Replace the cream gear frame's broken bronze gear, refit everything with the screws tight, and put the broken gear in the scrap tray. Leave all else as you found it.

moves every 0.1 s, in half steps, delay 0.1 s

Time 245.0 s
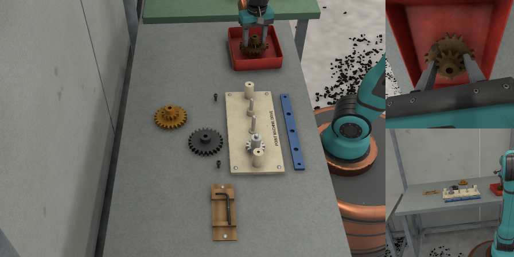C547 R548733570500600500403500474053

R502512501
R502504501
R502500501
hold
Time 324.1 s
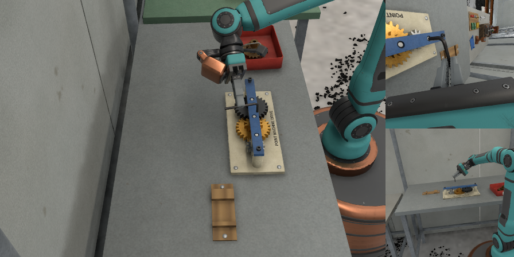C547 R527704467509553416505415447005

R501500658500538500500
R499500657499538502500
R499502651497536501500
R502506637499532502500
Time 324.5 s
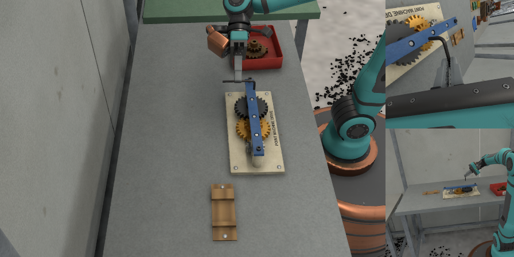C547 R526704490493553415495415447005

R501516606500526500500
R501524574500518500500
R500528540
R500522519
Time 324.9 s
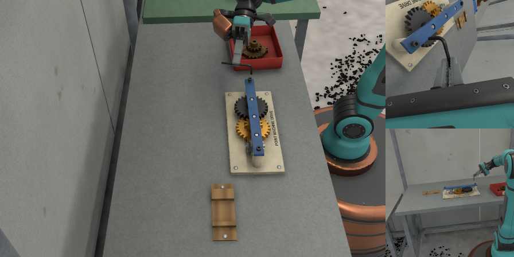C547 R526706509479552417487415449005

R502514507
hold
hold
hold
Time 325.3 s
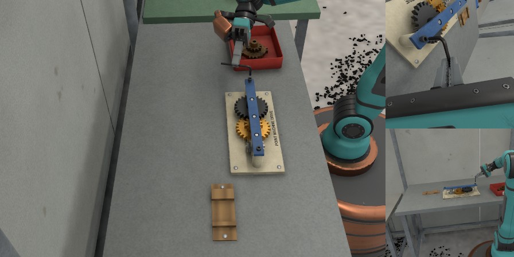C547 R526709511478552418487415450005

hold
hold
R501498498
hold
hold
R503498499
R503498499
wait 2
R503502499502500501500
R503506499506500502500
